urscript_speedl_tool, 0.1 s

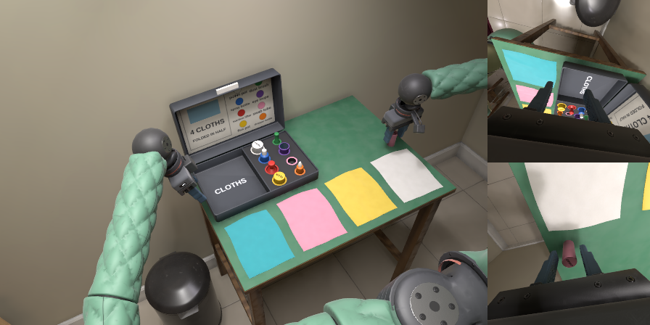R 406 918 921, -6 99 13, -91 0 -41, 42. L -199 804 654, 31 94 14, -41 0 91, 59. Camera 959, -7 73 68, 100 9 0

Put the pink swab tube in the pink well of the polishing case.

speedl(in_tool([0.002, -0.003, 0.000, 0.02, 0.01, 0.00]), a=5) # right
rq_move(165) # right
speedl(in_tool([0.000, 0.000, 0.000, 0.00, 0.00, 0.00]), a=5) # left
rq_move(118) # left
